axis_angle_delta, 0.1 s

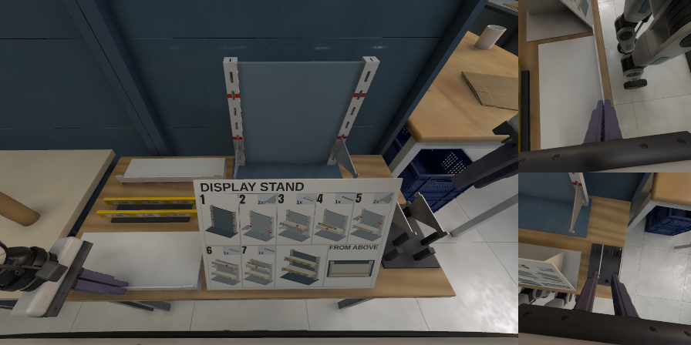R 381 -404 279, 17 0 -98, 1 -100 0, 28. L 241 334 37, 0 -34 -94, -100 -1 0, 3. Base. Head 0 51. Camera 146 0 593, 63 0 -78, 0 -100 0

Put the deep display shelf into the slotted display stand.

right rotation: -0.07 -0.96 0.28 0.1
left position: 0.4 0.2 2.5; rotation: 0.19 -0.50 -0.85 0.2; gripper: 0.0
base: 0.0 0.0 0.0
head: -0.1 -0.1
